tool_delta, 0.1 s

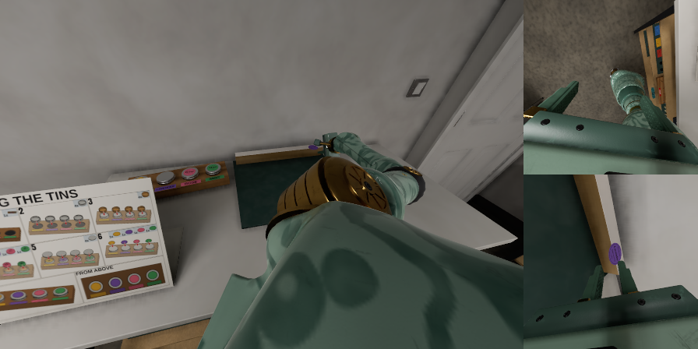R 291 446 756, -17 58 80, -11 -81 57, 27. L -392 207 -272, 0 100 0, 34 0 94, 110. Base. Head -70 39. Camera 536, 0 63 78, 100 0 0

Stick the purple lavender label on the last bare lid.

R500499511 L500500500 E501500
